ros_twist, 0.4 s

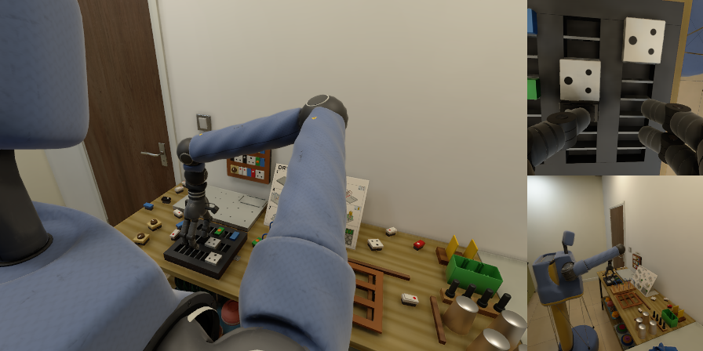R 579 243 83, -10 0 -99, -99 -1 10, 51, tips 0 -38 177, 15 36 178, -15 36 178. Base. Camera -19 -268 738, 82 34 -45, 39 -92 2

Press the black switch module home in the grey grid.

twist: {linear: {x: 0.008, y: 0.000, z: -0.048}, angular: {x: 0.00, y: 0.00, z: 0.00}}
gripper: {position: 0.052}
thumb: {thumb_x: 0.000, thumb_y: -0.002, thumb_z: 0.000}
index: {index_x: 0.000, index_y: 0.000, index_z: 0.000}
middle: {middle_x: 0.000, middle_y: 0.000, middle_z: 0.000}
cmd_vel: {linear: {x: 0.000, y: 0.000}, angular: {z: 0.000}}
